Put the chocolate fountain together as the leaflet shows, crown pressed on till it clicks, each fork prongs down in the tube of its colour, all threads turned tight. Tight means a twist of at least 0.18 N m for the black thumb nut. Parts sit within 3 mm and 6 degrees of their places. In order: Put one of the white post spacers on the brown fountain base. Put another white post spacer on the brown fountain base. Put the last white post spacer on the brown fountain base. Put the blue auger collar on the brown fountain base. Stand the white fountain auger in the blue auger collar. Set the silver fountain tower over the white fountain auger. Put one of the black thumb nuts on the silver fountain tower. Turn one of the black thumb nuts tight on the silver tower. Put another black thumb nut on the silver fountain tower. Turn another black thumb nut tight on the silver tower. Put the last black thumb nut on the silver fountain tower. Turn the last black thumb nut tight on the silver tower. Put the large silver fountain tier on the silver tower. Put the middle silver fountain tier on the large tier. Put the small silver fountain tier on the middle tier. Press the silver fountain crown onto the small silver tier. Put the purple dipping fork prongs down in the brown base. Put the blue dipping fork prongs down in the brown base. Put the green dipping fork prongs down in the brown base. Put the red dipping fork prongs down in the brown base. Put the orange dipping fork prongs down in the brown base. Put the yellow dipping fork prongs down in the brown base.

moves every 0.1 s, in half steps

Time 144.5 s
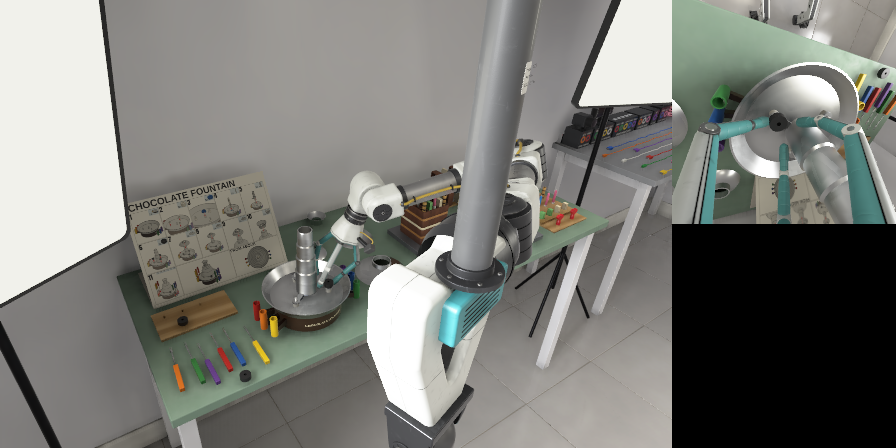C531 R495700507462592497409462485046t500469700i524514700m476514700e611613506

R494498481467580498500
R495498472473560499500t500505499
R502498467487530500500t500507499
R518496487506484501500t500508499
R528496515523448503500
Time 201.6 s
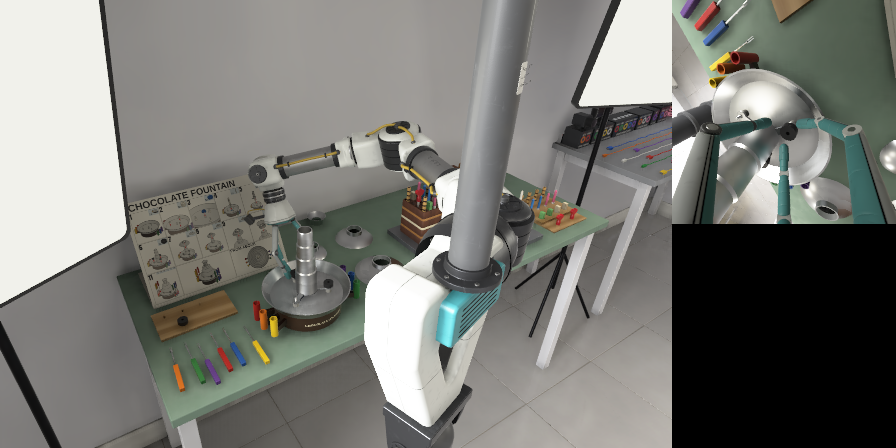C531 R473700515522592468532524591043t500472699i523515699m476514699e540605511

R521496482495476509500e521498507
R523496503506522494500e519496506
R512496511512556482500e502492501
R508498507519576474500
R512498499520578472500i495503499
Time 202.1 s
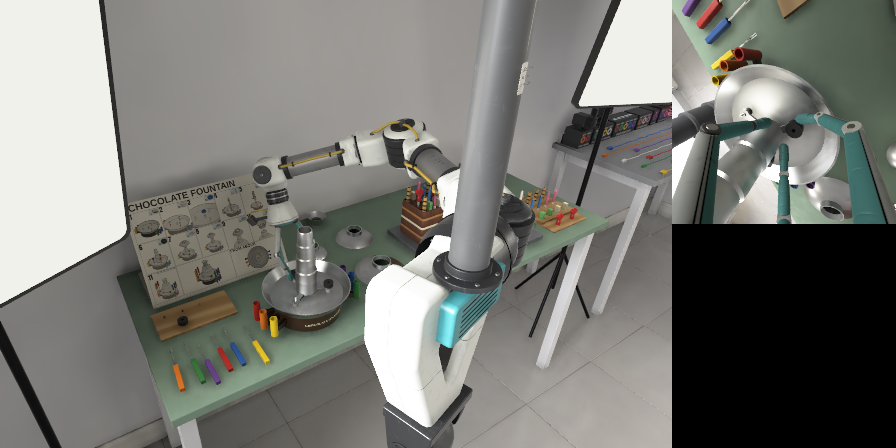C531 R475700514521592468545520587045t500472699i529510700m476514699e543603512

R521498507514558478500
R524498518507530488500i493505499
R506500519496486503500i489510499
R480500512489454517500i489506499
R468498501489452517500i498501500
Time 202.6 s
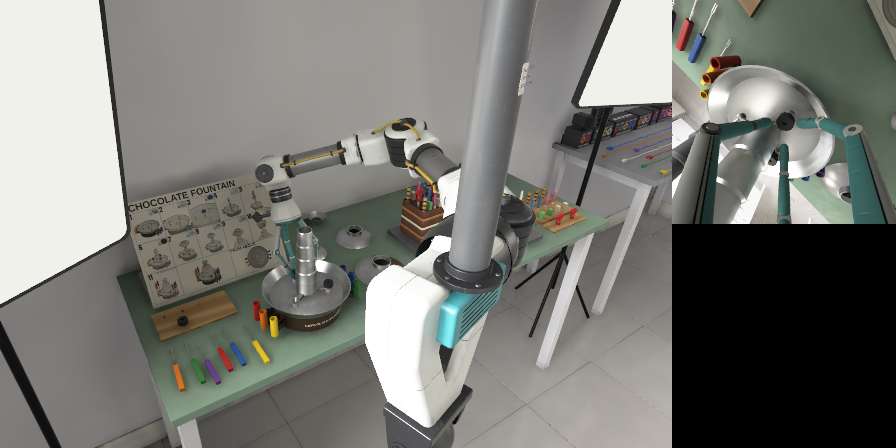C531 R476700517522592467556515581043t500472699i522516699m476514699e543603512

Ri502498501
hold
hold
hold
hold
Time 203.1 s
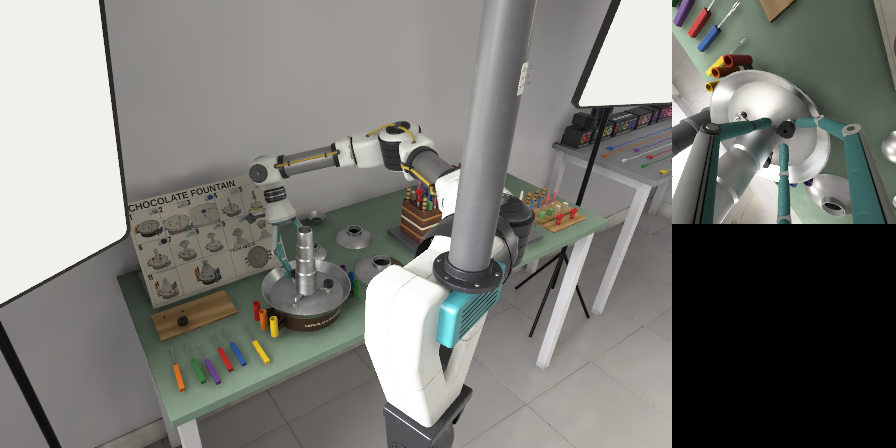C531 R473700517522592468545520587044t500472699i524514700m476514699e541605511

R502502496506486510500t500505500i496497500m504498500e513494505
R503508495510470519500t500505499i493496498m507496498
R504508493516458525500t500501500i499499500m501499500
R505506491519452524500t500502499i497498499m503498499
R503502490516452520500t500510498i489493497m511494497
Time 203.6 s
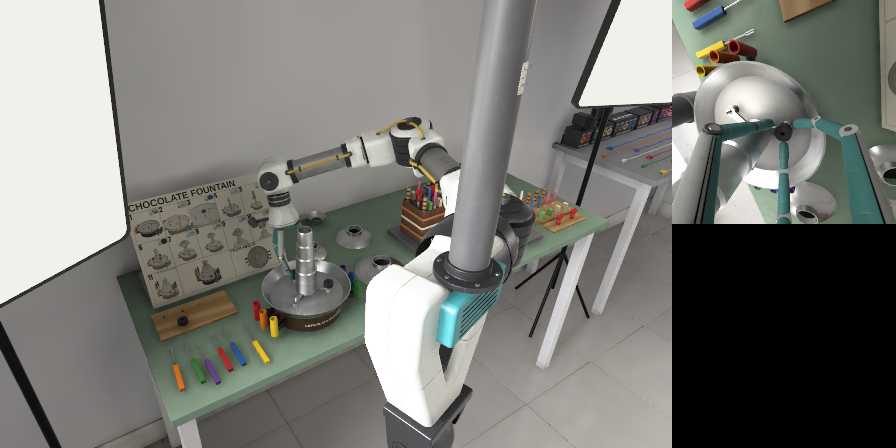C531 R473702517516597481520516597033t500477699i519511699m481511698e547603513

R501500489514458517500t500503501i498499501m503499501
R499498493508472511500t500502502i499499502m497502502
R500498496t500502500i497497500m506497499
Rt500513496i484490494m518490494
Rt500520492i475486489m527485489
Rt500519493
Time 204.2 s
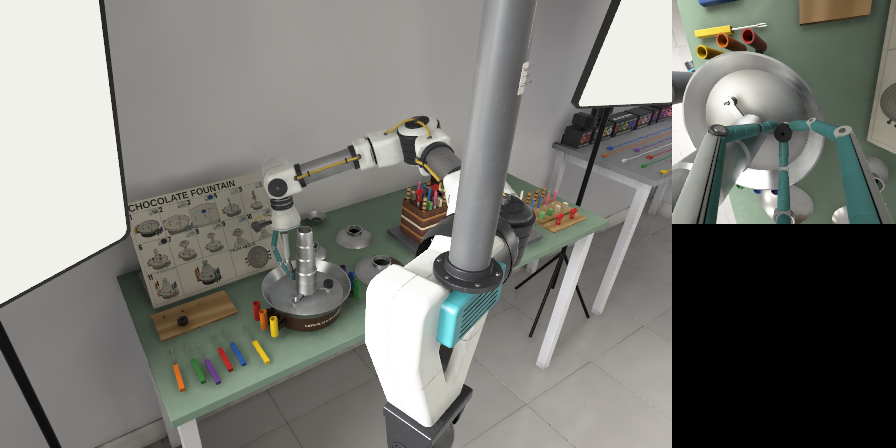C531 R473702517512599488503512599023t500482699i514507699m483509699e552602514

R499496497501504498500i476487490m526486490
R499496497501524498500e498492499
R501496498504546497500
R501496498505562496500
R501498498505568496500t500515495i479490492m522486491
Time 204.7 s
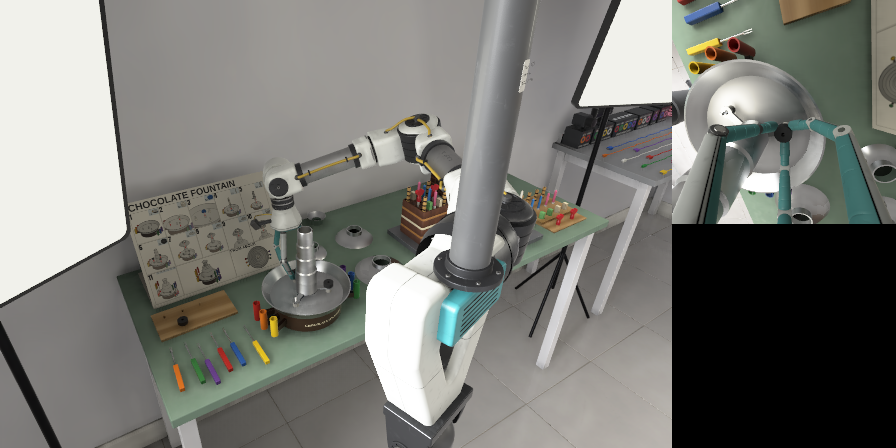C531 R474702517511599487524510596021t500483698i515505698m485511699e552601514

R501496498503570495500t500512497i482495494m516486493
R501496498503572495500i480497494m514484493
R501496498503572495500t500511497i480499494m514482493
R502498496503568495500t500509497i485497495m512487495e511492501
R502498496502548496500t500503499i495499499m504495499
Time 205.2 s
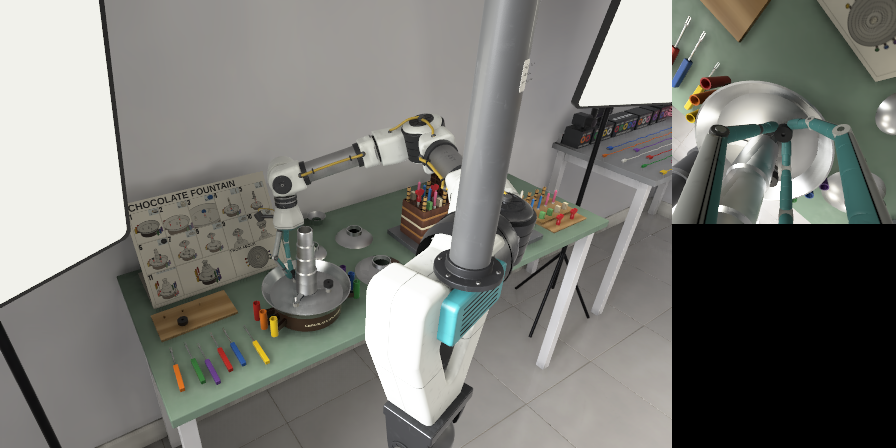C531 R474702517507599484570506571021t500484698i515504698m487513699e554601514

Rt500499500i501500500m499500500
Rt500498500i501502500m498499500
Rt500498500i501502500m497499500
Rt500497500i501502500m498500500
Rt500498500i502502500m497501500
Ri501502500m498501500
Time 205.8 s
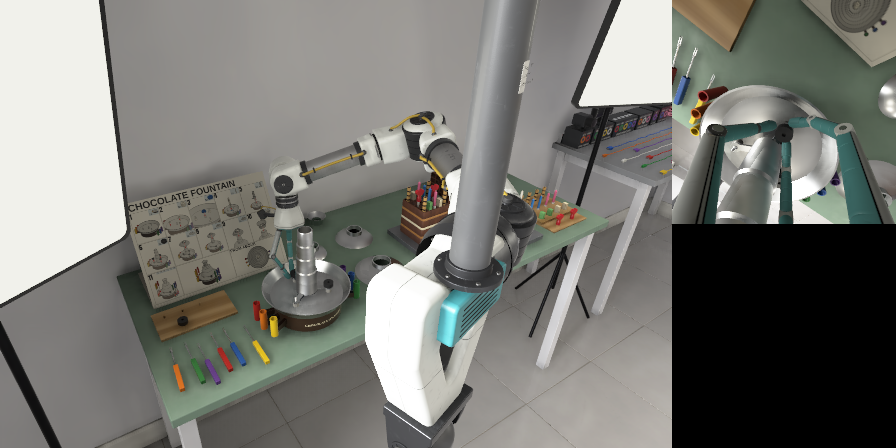C531 R473702517506598484577505563027t500480698i518504699m484514699e555600514

R499496497500496500500i502502500
R498496499496472500500t500498501i501504501m499498500
R498498499492442502500i501505501m498498500
R497498496494418506500t500497501m498498500
R498498495499406511500
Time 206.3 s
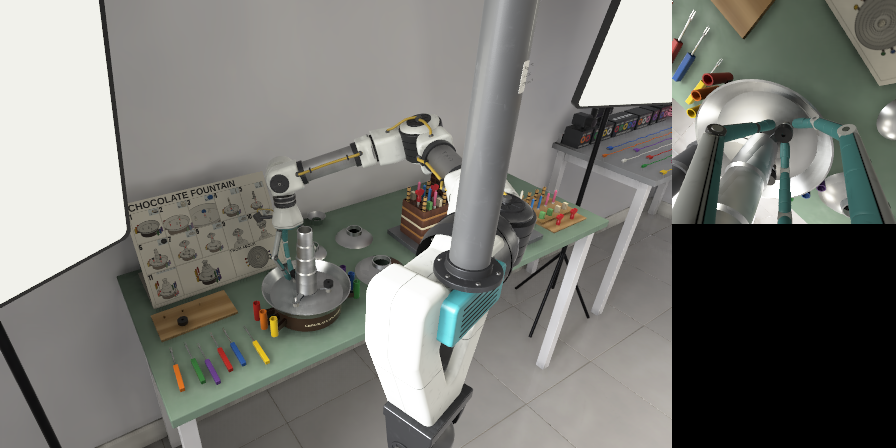C531 R473702517510598483557509581033t500478699i520510700m481513699e553601514

R499496493499402511500i500501500m499499500e494504499
R501496494498408508500t500503500i497499500m502498500
R499496497498436504500t500505500i495498500m504497500
R499498497t500505500
Rt500501500m501499500
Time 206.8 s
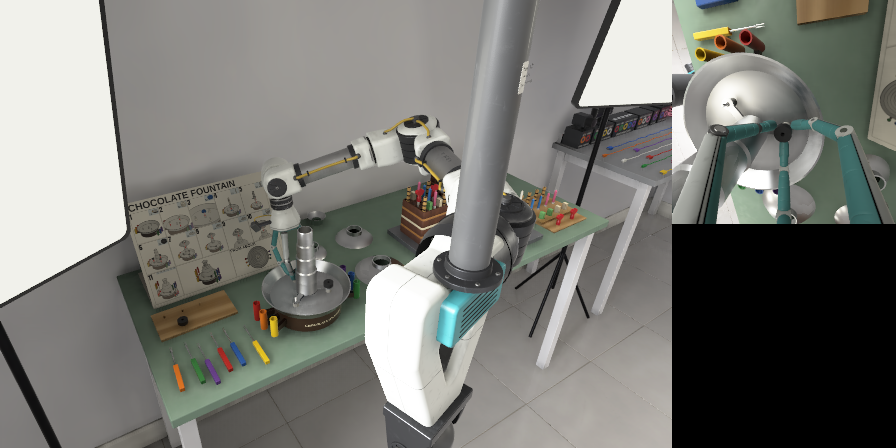C531 R473702517512598488506511599027t500481699i517509700m482510700e551602514

Rt500506498i492496497m508495497
Rt500512496i484491494m516491494
R502498496500502500500t500517494i478487491m523487491
R502496496500516500500t500517494i478488491m523487491
R501496498503530499500
R501496498504542497500i477489490m522485490
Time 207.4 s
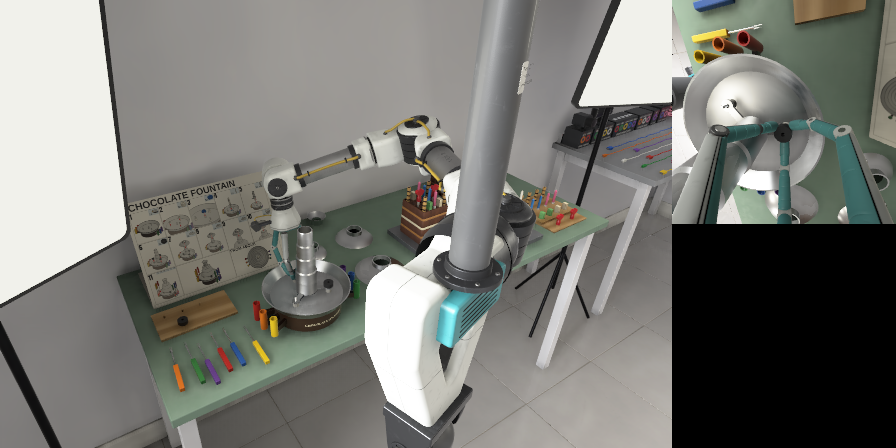C531 R473702517512598487508512599021t500484698i515507699m485510699e552602514

R501496498504546497500t500517494i476490490m522484490
R501496498502548496500t500518494i474491490m522483490e504494500
R501496498502548496500i473491489m521482490
R499496497502548496500i473492489m520481490
R499496497502548496500i473491489m519480490
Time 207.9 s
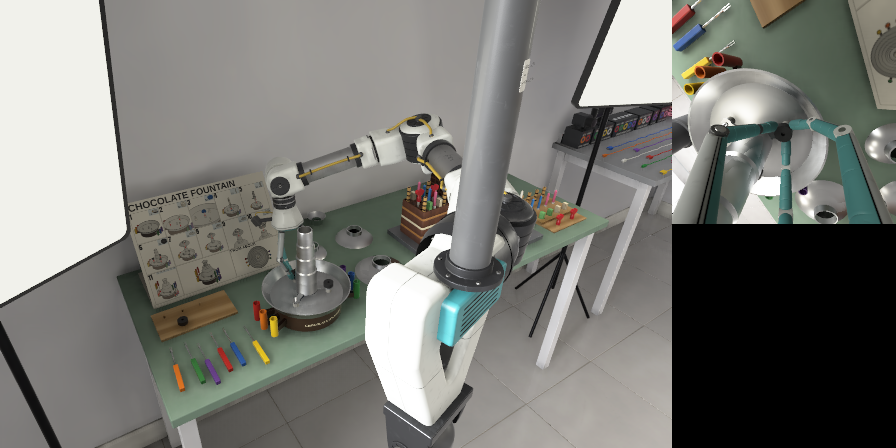C531 R474702517510598486544509589021t500483698i515507699m487511699e553601514

R499496497502548496500
R499496497502548496500
R499496497502548496500i472492489m518478490
R499496497502546496500
R499496497501532498500
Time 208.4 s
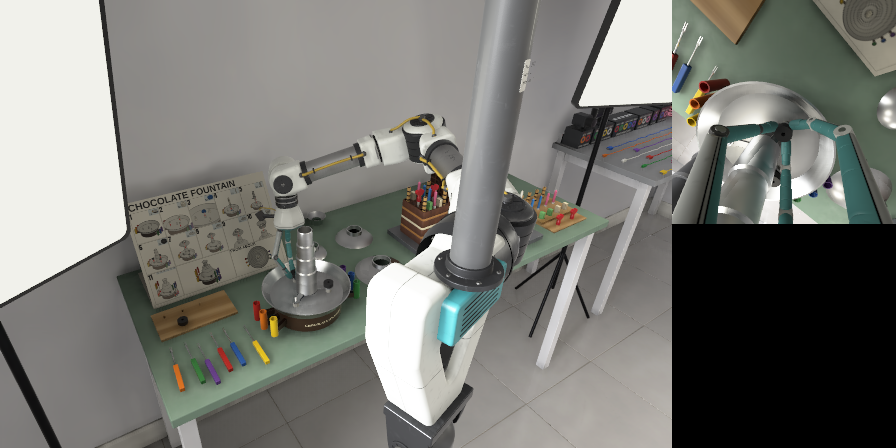C531 R474702517507598484572506569021t500483698i515506699m487512699e555601514

Ri472493489m517476490
hold
hold
Ri471494489m516475490
hold
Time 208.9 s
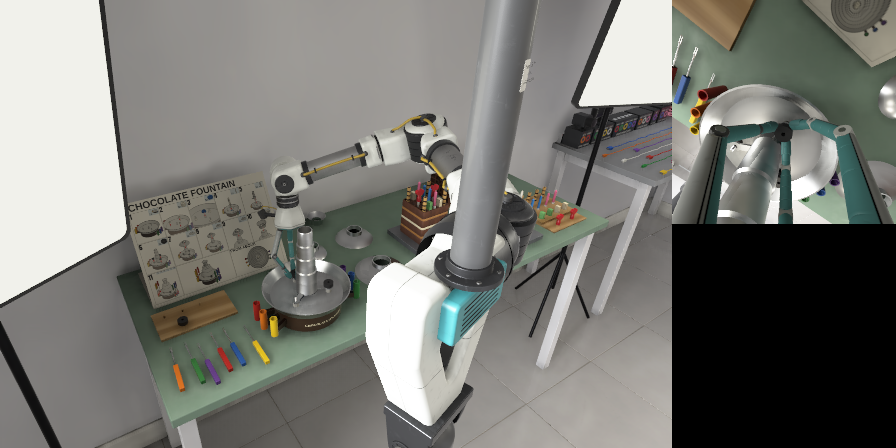C531 R474702517506598484577506564021t500484698i515507699m487511699e556601514

Rt500509497i485497495m509489495
R499496497t500501500i500499500m501500500
R498496499498488499500t500499500i501500500m499500500
R498498499496464500500t500498500i501501500m498500500e483504498
R498498499495442502500i499500500m500499500
R500496496497432505500i500501500m500500499
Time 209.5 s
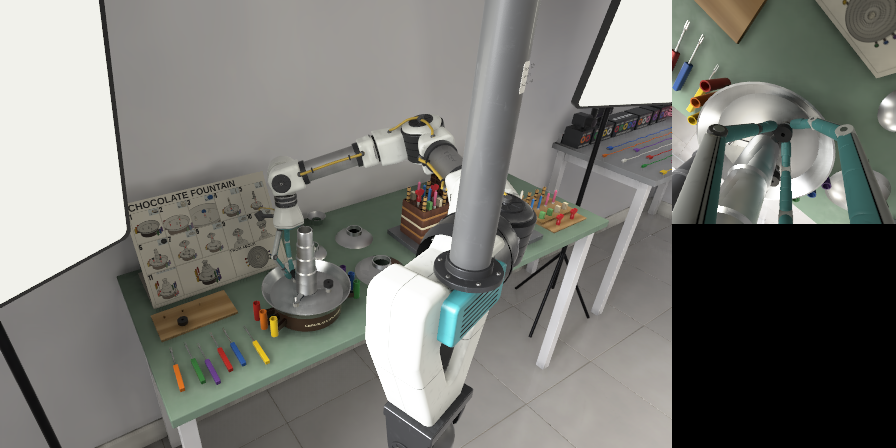C531 R473702517509598483565508576026t500481699i517508699m484513699e553601514

R500492496501444507500t500495500i506504500m495502500
R502494496502466505500t500494501i505505500m493501500
hold
Rt500497500m497499500
Rt500499500
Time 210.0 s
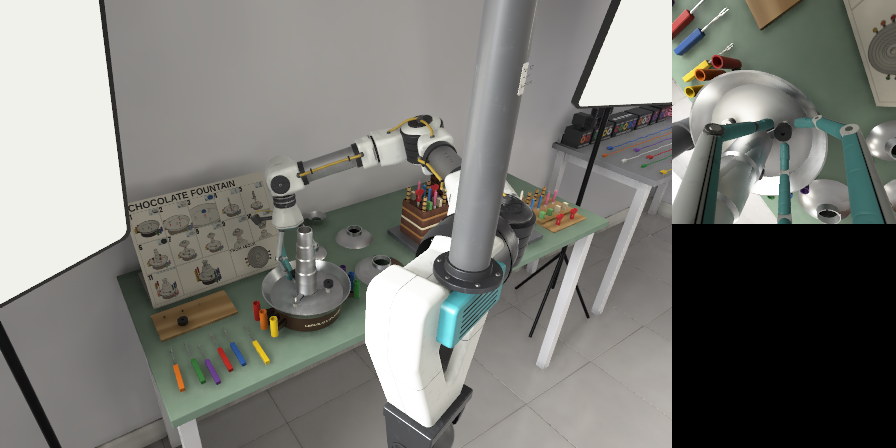C531 R474702518510598485544509590039t500475699i522512699m478514699e553602514

Rt500499500
R500496496
R500484496
R500470496502498501500e500486500
R492452493501486503500e496474498
R479444489499470506500t500501500m501499500e490474497
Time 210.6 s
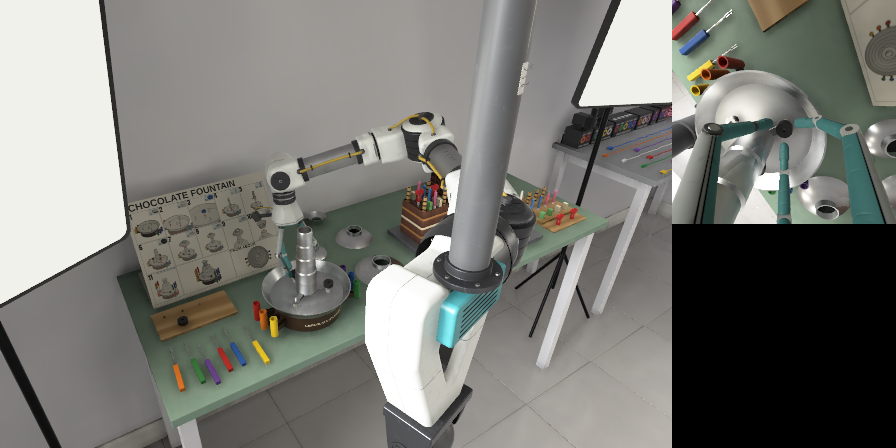C531 R473698517509599486542509591039t500474699i522512699m478513699e554599514

R457450479499442511500t500504499i494497499m505497499
R438462471499416515500t500501500i499500500m501499500
R426476464499398518500
R422486463499390518500t500498501i503502501m498501501e443512487
R421496462499388518500e442508485
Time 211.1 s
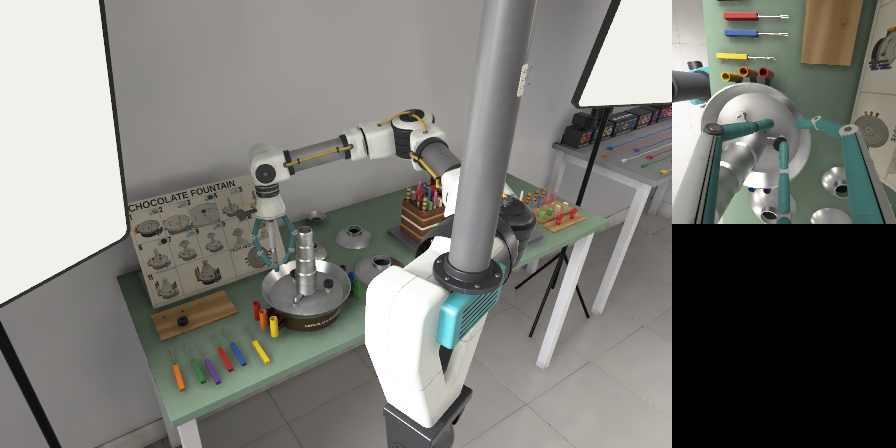C531 R461691512506599489482512598036t500476699i521512699m479512699e546598512

R421500462502386517500
R421504462503386515500
R421506462503386515500
R422508463504386514500e442522478
R421510462506386515500e436518475
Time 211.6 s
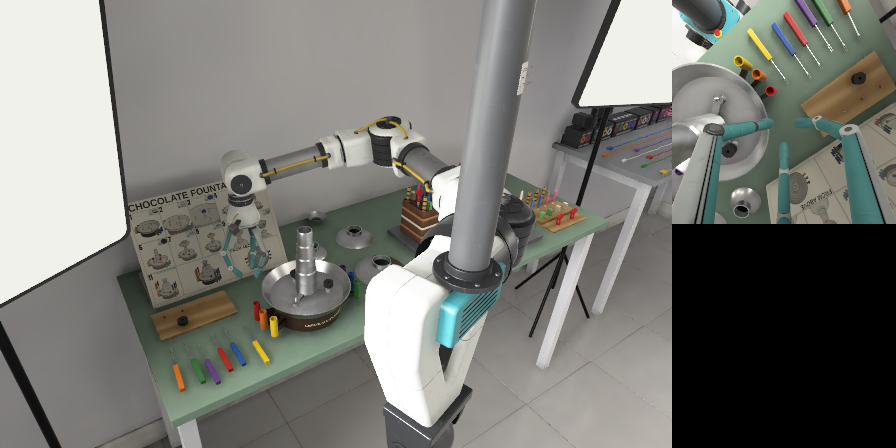C531 R445692506502600494419505558037t500475700i522513700m478512700e532601508

R421514462507386513500e438516471
R421516462508386511500e436518467
R422518463509386509500e435520465
R422520463511386508500
R422524464512386507500
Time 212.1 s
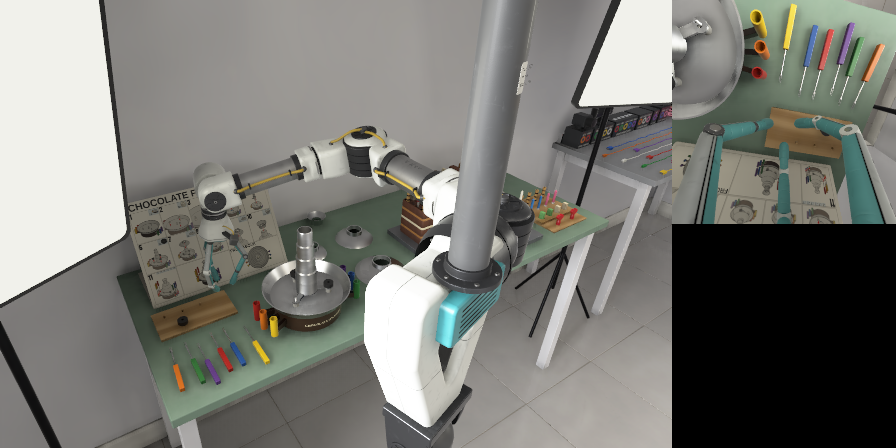C531 R426696498497600499405497469037t500475700i522513700m478512700e518605501

R421526462512386507500
R421532462513386505500e436528450
R421534462515386506500e436528447
R424544464516390504500e438530442
R430552466517398502500
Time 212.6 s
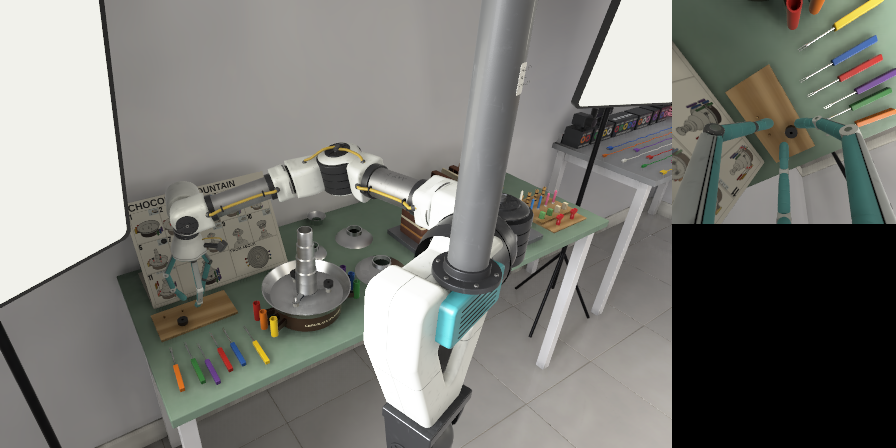C531 R410702491493600503453499412037t500475700i522513700m478512700e504611490

R447550476512424502500
R468542483508452502500
R488524493
R497510496502490501500
hold
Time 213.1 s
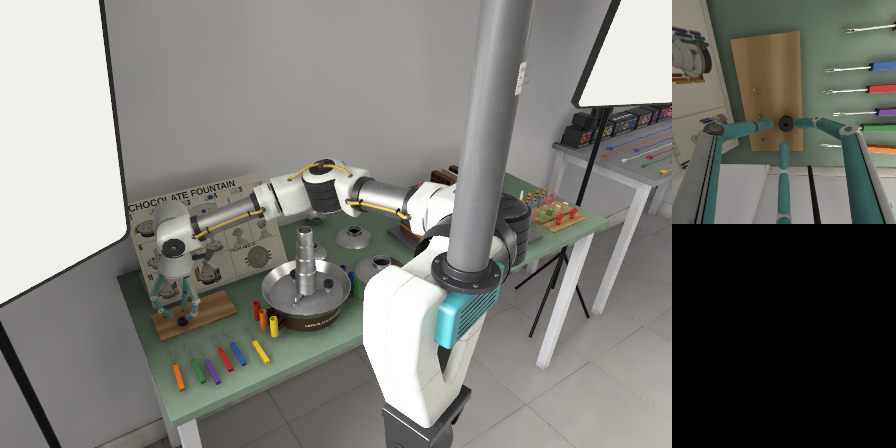C531 R401712488490599506496506400037t500475700i522513700m478512700e498616483

hold
hold
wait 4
R502504496
R502512496
R502522496503502499500
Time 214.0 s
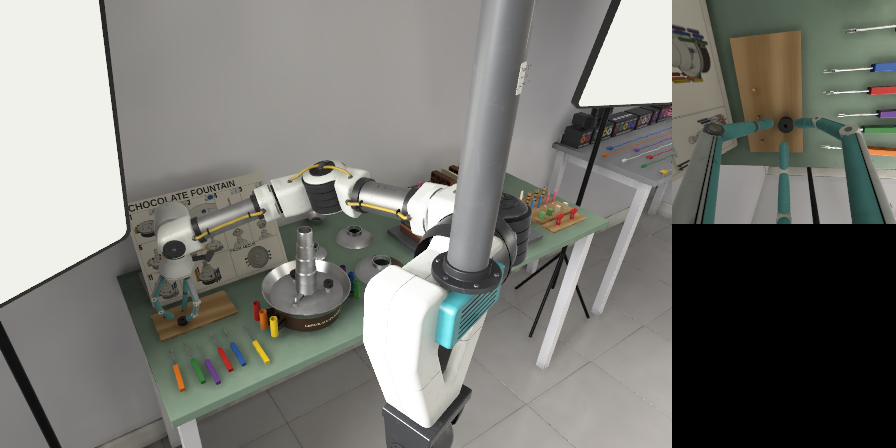C531 R401713488490599506496506400037t500475700i522513700m478512700e498617483

R502528496
R500528496
R500522496t500503500i497498500m503498500
R501512498t500505500i495497500m504497500
R501508498t500505500m504497500
